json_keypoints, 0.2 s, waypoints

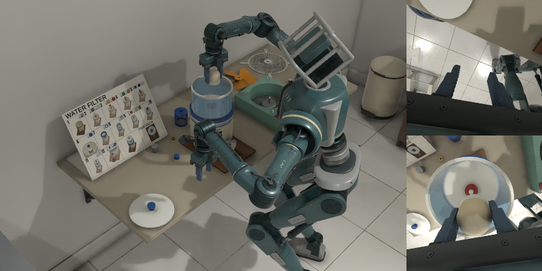R 443 2 1068, -1 0 -100, -58 -82 1, 51. L 340 398 926, 1 -1 -100, -26 -97 0, 50. Base. Camera -133 1730 2297, 26 -72 -64, -94 -34 0
{"right": {"points": [443.8, 2.1, 1188.2, 463.4, 30.9, 1068.0, 422.2, -27.1, 1068.4]}, "left": {"points": [338.5, 398.4, 1045.6, 330.5, 364.0, 925.7, 348.6, 431.4, 925.4]}, "base": [0.0, 0.0, 0.000]}

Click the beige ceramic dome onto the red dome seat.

{"right": {"points": [447.2, 6.5, 1184.8, 463.2, 30.2, 1064.8, 430.2, -17.0, 1064.9]}, "left": {"points": [338.5, 398.2, 1045.5, 330.4, 363.7, 925.6, 348.5, 431.1, 925.3]}, "base": [0.0, 0.2, 0.000]}
